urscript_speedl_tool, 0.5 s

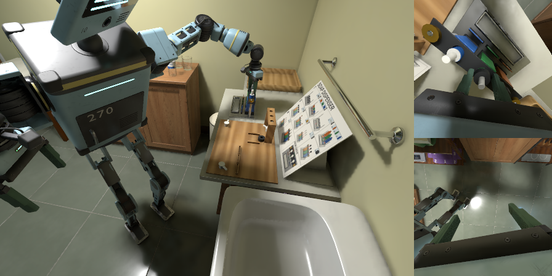R -374 360 275, 16 99 2, 8 1 -100, 110. L 263 525 1077, 0 100 -1, -32 1 95, 41. Base. Camera 657, -1 64 77, 100 1 0

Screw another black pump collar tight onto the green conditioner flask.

speedl(in_tool([0.000, 0.000, 0.000, 0.00, 0.00, 0.00]), a=5) # right
rq_move(0) # right
speedl(in_tool([-0.001, -0.001, 0.000, 0.00, 0.00, 0.35]), a=5) # left
rq_move(185) # left
set_base([0.000, 0.000, 0.000])
